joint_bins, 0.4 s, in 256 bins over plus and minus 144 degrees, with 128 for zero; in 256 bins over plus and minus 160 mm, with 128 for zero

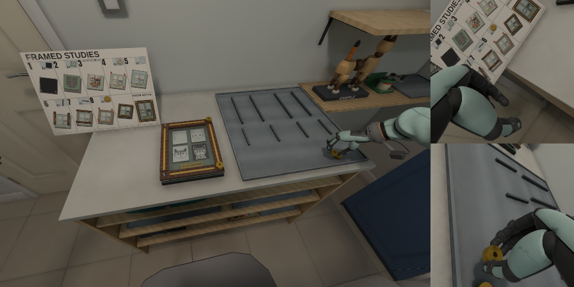R joints -2 89 -4 84 143 -65 -47, 407 -525 52, 1 0 -100, 72 69 1, 17, tips 13 23 105, 20 53 106, 5 52 106. L joints 22 122 -31 112 129 -34 2, 436 441 178, 0 0 -100, -97 25 0, 11, tips 13 -23 104, 13 -56 105, 6 -36 62. Torso joints 242. Base. Head -12 42. Camera 139 -17 513, 63 -15 -76, -20 -98 3

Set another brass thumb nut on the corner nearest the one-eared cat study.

124 130 135 129 130 125 131 5 128 128 128 128 128 128 128 128 128 128 128 128 128 128 128 128 32 128 128 128 128 128 128 128 128 128 128 128 128 128 128 128
